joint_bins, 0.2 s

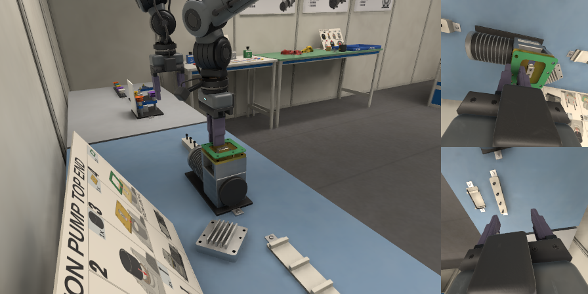R joints 91 65 -123 130 -64 -20 81, 301 -305 222, 0 0 -100, 93 -37 0, 68. L joints 76 1 -111 86 -68 -12 -27, 378 -36 160, 0 1 -100, 38 92 1, 17. Torso joints 655. Base. Camera 854 408 434, -67 -61 -42, -66 75 -3

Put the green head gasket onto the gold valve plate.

128 128 128 128 128 128 128 184 126 128 127 126 130 127 126 1 128 128 128 128
